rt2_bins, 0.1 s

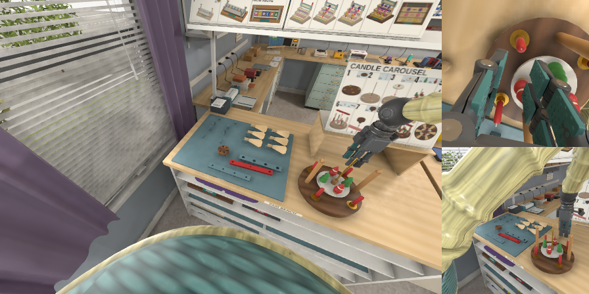R 713 -324 159, 1 -1 -100, -99 -13 -1, 30. Camera 124 28 660, 64 26 -72, 38 -93 0

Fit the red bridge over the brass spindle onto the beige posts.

0 129 146 132 128 128 127 187
